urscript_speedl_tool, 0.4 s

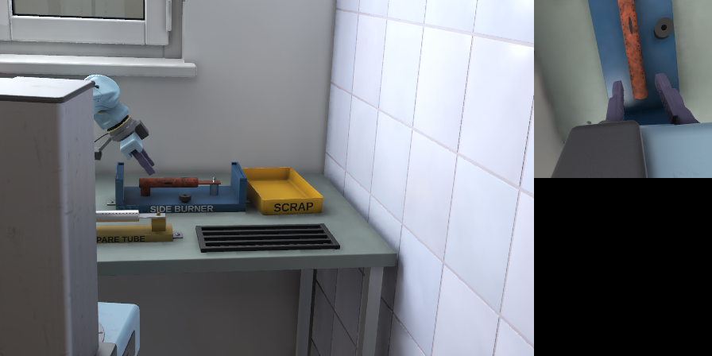R -259 432 1571, 56 81 16, 19 7 -98, 41. Base. Camera 527, 1 28 96, 100 -5 0

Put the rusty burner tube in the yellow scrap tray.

speedl(in_tool([-0.005, 0.000, 0.007, 0.00, 0.00, 0.00]), a=5)
rq_move(111)
set_base([0.000, 0.000, 0.000])
